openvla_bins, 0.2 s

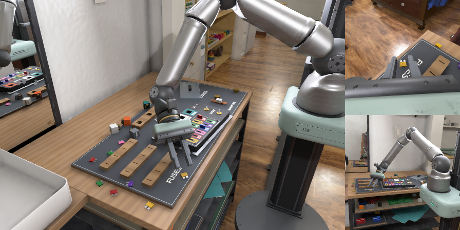R 29 133 725, 28 87 -40, -94 17 -30, 26. Base. Camera 521, 0 -87 -49

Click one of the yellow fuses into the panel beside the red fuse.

128 134 132 128 128 128 60 128 128 128
